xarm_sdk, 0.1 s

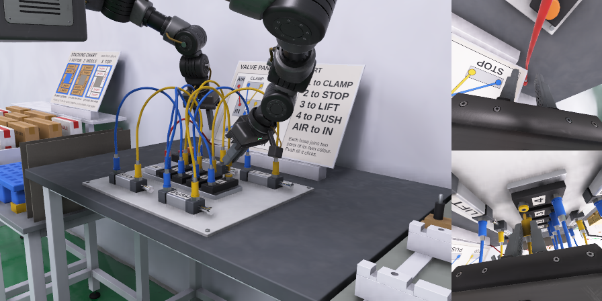R 461 -240 83, -1 67 -74, -100 -2 0, 15. L 667 67 102, 34 12 -93, -35 94 -1, 30. Camera -284 -935 345, 70 67 -23, 69 -72 1
right.set_servo_cartesian([461.1, -239.6, 83.2, -179.9, 41.9, -88.7])
right.set_gripper_position(113)
left.set_servo_cartesian([666.6, 67.1, 102.1, -179.7, 21.0, -159.2])
left.set_gripper_position(228)

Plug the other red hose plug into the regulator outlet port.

right.set_servo_cartesian([462.0, -239.1, 75.9, -180.0, 41.9, -88.6])
right.set_gripper_position(0)
left.set_servo_cartesian([664.5, 63.4, 79.9, -179.6, 20.9, -159.1])
